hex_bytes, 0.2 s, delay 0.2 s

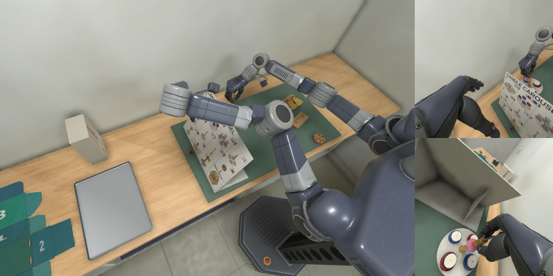R 168 819 728, 0 100 0, -94 0 -33, 9, tips 15 33 124, 24 58 126, 6 57 125, -10 40 62, -21 40 56. L -44 563 470, 17 97 15, 28 10 -96, 96, tips 15 12 123, 21 -106 124, 4 -106 125, -13 -107 122, -28 -104 102. Base. Camera 981, 3 86 51, 100 -4 0

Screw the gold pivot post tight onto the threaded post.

7F57EE7FF803802A35FFF80080080080080080080080080080180D7ED8008077F0800800800800800800000800800800800800800800800800800800800800800800800800800
